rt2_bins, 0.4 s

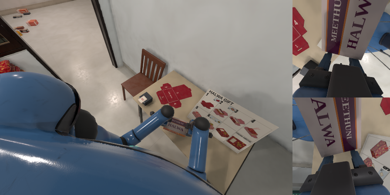R 413 -158 108, 14 0 -99, 99 5 14, 56. L 406 29 107, 14 1 -99, -99 -3 -14, 56. Base. Camera 94 29 866, 49 23 -84, 42 -91 0

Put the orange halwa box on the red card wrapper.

0 128 128 128 128 128 128 103 128 128 128 128 128 128 103 139 133 127
